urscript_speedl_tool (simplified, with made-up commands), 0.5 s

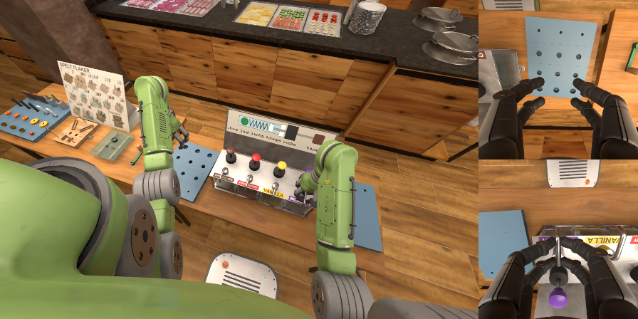R 244 633 252, 0 100 0, -95 0 31, 3, tips 19 -9 146, 18 10 146, -18 10 146, -18 -10 146. L -268 603 482, 0 100 0, -95 0 32, 44, tips 18 30 146, 18 -30 147, -18 -30 147, -18 30 147. Base. Camera 832, 0 84 55, 100 0 0

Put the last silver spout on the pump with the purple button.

right: speedl(in_tool([-0.001, -0.001, 0.016, 0.00, 0.00, 0.00]), a=5)
right: rq_move(255)
right: set_thumb([0.000, 0.000, 0.000])
right: set_index([0.000, 0.000, 0.000])
right: set_middle([0.000, 0.000, 0.000])
right: set_ring([0.000, 0.000, 0.000])
left: speedl(in_tool([0.000, 0.000, 0.000, 0.00, 0.00, 0.00]), a=5)
left: rq_move(166)
left: set_thumb([0.000, 0.000, 0.000])
left: set_index([0.000, 0.000, 0.000])
left: set_middle([0.000, 0.000, 0.000])
left: set_ring([0.000, 0.000, 0.000])
set_base([0.000, 0.000, 0.000])
